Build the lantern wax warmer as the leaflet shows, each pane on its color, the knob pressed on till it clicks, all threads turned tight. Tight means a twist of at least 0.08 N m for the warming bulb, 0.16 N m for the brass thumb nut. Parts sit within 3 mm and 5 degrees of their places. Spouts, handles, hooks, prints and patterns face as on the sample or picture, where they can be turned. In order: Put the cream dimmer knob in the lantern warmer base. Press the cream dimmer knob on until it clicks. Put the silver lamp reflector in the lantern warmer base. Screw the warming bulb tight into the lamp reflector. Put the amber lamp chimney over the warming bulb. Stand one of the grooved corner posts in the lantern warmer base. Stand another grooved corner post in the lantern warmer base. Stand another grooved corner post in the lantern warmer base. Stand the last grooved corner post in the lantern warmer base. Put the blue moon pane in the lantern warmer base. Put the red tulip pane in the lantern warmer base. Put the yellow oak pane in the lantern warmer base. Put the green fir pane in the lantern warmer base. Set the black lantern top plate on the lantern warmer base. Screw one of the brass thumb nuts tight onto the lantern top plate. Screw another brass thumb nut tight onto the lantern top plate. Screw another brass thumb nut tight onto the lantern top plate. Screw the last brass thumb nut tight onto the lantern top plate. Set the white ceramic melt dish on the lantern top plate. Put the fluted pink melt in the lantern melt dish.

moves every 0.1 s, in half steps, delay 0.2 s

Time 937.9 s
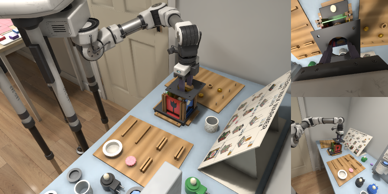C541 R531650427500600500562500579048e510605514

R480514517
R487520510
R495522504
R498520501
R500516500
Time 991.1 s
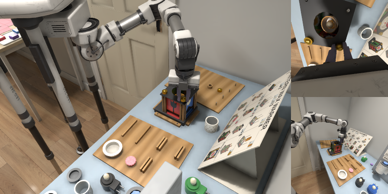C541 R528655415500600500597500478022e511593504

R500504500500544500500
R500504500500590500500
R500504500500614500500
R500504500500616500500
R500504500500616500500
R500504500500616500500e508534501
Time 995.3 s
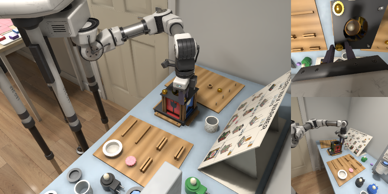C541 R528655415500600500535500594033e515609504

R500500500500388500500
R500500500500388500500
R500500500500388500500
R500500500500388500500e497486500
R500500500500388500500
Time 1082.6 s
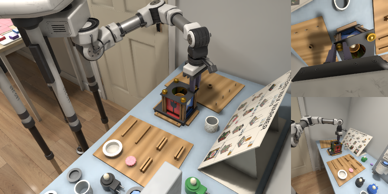C541 R542655433500600499429500430022e508603517

R500498503502612499500
R500498503502612499500
R502498503502612499500
R502498503502612499500
R502498503502612499500
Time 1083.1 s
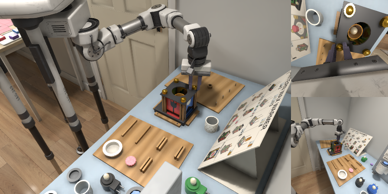C541 R542655433500600500405500530022e509608517

R502498503500612497500
R502498503499612498500
R502498503500612500500
R504498502502612499500e498488501
R503498500500612497500
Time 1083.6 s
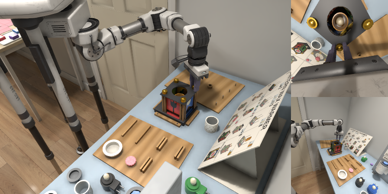C541 R542655433500600500464500593022e510611517

R503498500500612497500
R503498500499612498500
R503498500500604500512
R503498500502568499500
R503498500499528498500
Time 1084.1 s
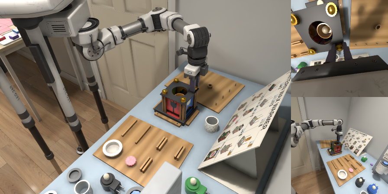C541 R542655433500600500566500575022e510612517

hold
hold
hold
R500500500500456500500
R500500500500412500500
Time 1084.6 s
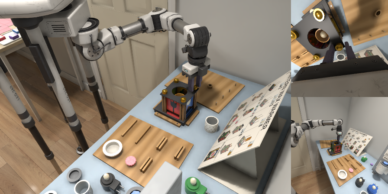C541 R542655433501600499580500560034e510613517

R500500500500388500500
R500500500501388502500
R500500500500388503500
R500500500498388501500
R500500500500388500500
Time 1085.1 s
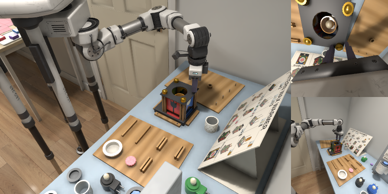C541 R542655433500600500514500599034e510610517

R500500500500388500500
R500500500500388500500
R498500501500388500500
R500500500500388500500
R500500500498388501500
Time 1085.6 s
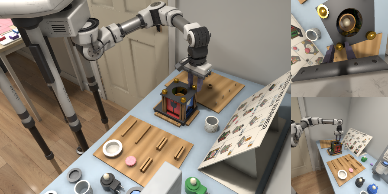C541 R542655433501600500425500566034e509605517

R500500500498388501500
R500500500500388500500
R500500500500388500500
R499500498500388500500
R500500500500388500500
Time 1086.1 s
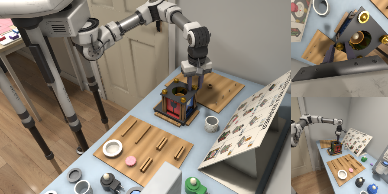C541 R542655433500600500404500474034e507599517

R500500500500388500500
R500500500500386500500
R500500500500386500500
R500500500500388500500e498496501
R500498500500388500500e502510503
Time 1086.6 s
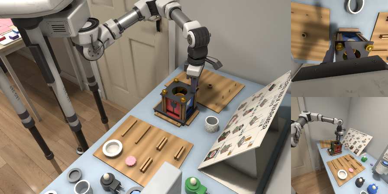C541 R542655433501600500460500408034e506592516

R500500500498388501500
R500500500500388500500e498500501
R500500500500388500500e501506502
R500500500500396500500
R500500500500432500500
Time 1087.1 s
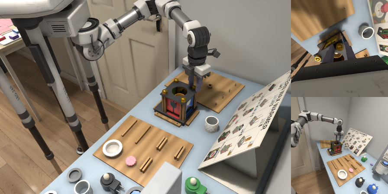C541 R542655433500600500563500422034e505591516

R500500500500472500500
hold
R500500500500500500467
hold
R500500500
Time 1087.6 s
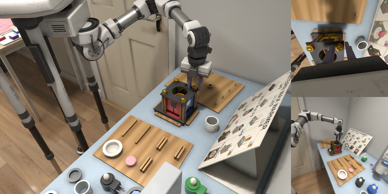C541 R542655433501600500588499453034e505590516

hold
hold
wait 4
R500500500500544500500
R500500500500588500500
R500500500500610500500
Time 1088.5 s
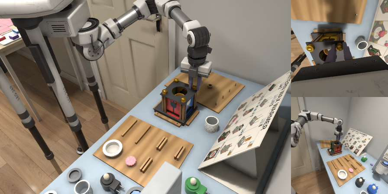C541 R542655433501600500588499453022e505590516

R500500500500612500500
R500500500500612500500
R500500500502612499500e508532504
R501500502502612499500
R501500502500614500500
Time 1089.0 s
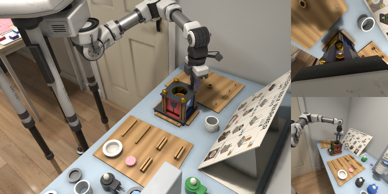C541 R542655433500600500520500402022e507596517

R501500502500612500500
R501500502500612500500
R501500502500612500500
R501500502500612500500
R501500502499612498500
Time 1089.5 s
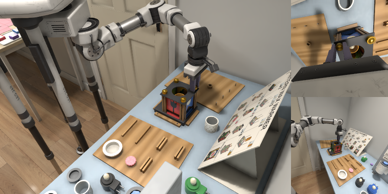C541 R542655433500600500429500429022e508603517

R501500502499612498500
R501500502502612499500
R501500502502612499500
R501500502502612499500
R501500502499612498500
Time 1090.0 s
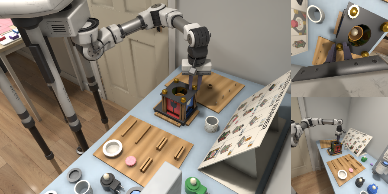C541 R542655433500600500402500521022e509607517

R501498502499612498500
R501498502500612497500
R501498502502612499500
R501498502502612499500e500500500
R501498502500612500500e497486502
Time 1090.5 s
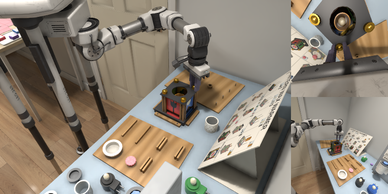C541 R542655433500600500463500593022e510611517

R501498502502614499500
R501498502502612499500
R503498500500606500511
R503498500500568500500
R501498502499528498500
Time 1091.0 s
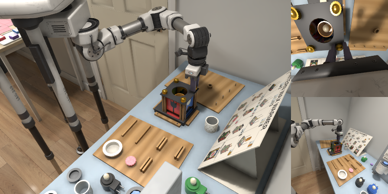C541 R542655433500600500558500582022e510611517

hold
hold
hold
hold
hold
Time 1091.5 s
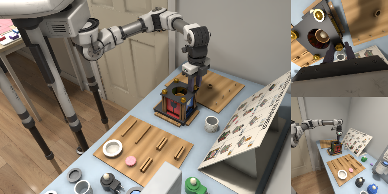C541 R542655433500600499580500560033e510612517

R500500500500456500500
R500500500501412502500
R500500500501390502500
R499502498500388500500
R500500500500388500500
R500500500500388500500
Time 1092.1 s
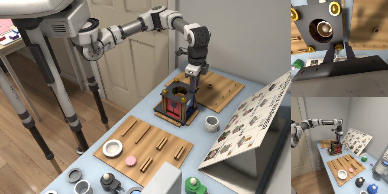C541 R542655433500600500542500591033e509610517

R500500500498388501500
R500500500498388501500
R500500500500388500500
R502500499500388500500
R500500500500388500500
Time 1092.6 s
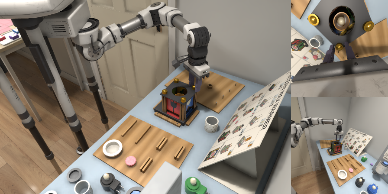C541 R542655433500600500448500585033e509605517

R500500500498386501500e497486500
R500500500500388500500
R500500500500388500500
R500500500500388500500
R500500500500388500500
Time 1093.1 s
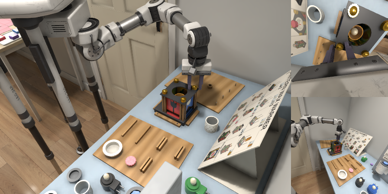C541 R542655433500600500400500503033e508600517

R500500500500388500500
R500500500500388500500
R500500500500388500500
R500500500500388500500e492476499
R500500500499388498500e500504503
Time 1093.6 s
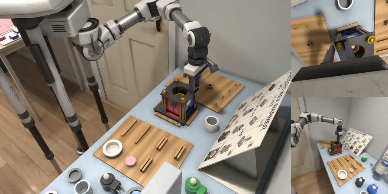C541 R542655433500600500443500418033e506593516

R500500500500388500500e501508504
R500500500498388501500
R500498500500388500500e501504502
R498500501500388500500
R500502500500394500500e499496498
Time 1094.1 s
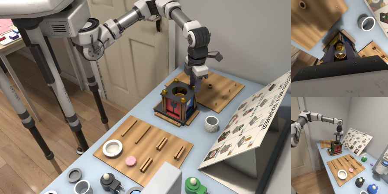C541 R542655433500600500537500407033e505591516

R500500500500430500500
hold
R500500500
R500500500500500500467
R500500500
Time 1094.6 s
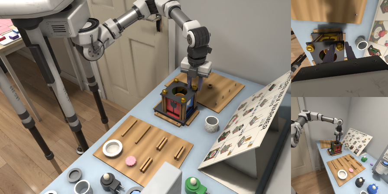C541 R542655433501600500588499453033e505590516

hold
hold
hold
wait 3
R500500500500544500500
R500500500500588500500
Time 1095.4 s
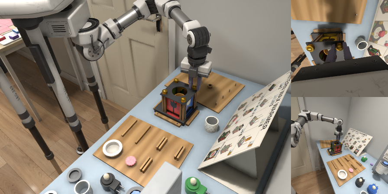C541 R542655433501600500588499453022e505590516

R500500500500610500500
R500500500500612500500
R500500500500612500500
R500500500502612499500
R500500500502612499500
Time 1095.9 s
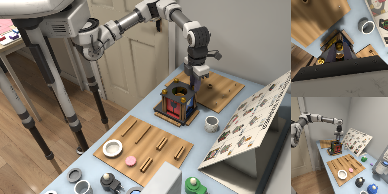C541 R542655433500600500530499404022e506595517

R500500500500614500500
R501500502500614500500
R500500503500612500500
R501500502500612500500
R501500502502612499500
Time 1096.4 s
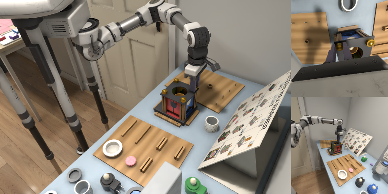C541 R542655433500600500436500423022e508601517

R501500502502612499500
R501500502500612500500
R501500502499612498500
R501498502499612498500
R501498502502612499500
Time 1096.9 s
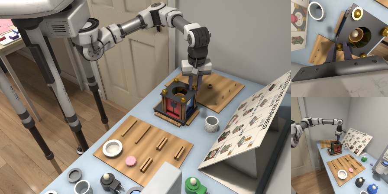C541 R542655433500600500400500501022e509606517

R501498502502612499500
R501498502500612497500
R501498502499612498500
R501498502500612500500
R501498502500612500500
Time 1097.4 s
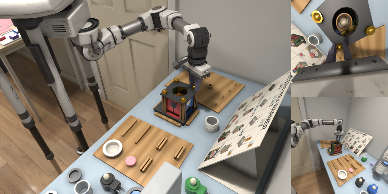C541 R542655433500600500455500589022e510610517

R503498500500612500500e498488501
R503498500500612497500
R503498500500612497500
R503498500500606500511
R503498500500568500500
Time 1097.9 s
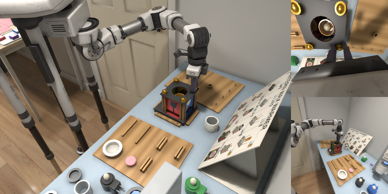C541 R542655433500600500549500587022e510610517

R503498500499528498500
hold
hold
R500500500
hold
